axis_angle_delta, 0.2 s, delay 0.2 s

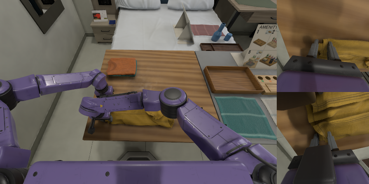R 356 178 17, 8 -12 -99, -2 -99 12, 31. L 477 181 16, -7 -12 -99, -2 -99 12, 32. Base. Head 0 57. Camera 119 1 677, 54 0 -84, 0 -100 0

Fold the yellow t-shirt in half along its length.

right position: 0.0 -0.6 0.0; rotation: -1.00 -0.02 0.01 1.4; gripper: 2.1
left position: 0.0 -0.6 -0.1; rotation: -1.00 0.04 -0.08 1.8; gripper: 2.1
base: 0.0 0.0 0.0
head: -0.1 -0.1
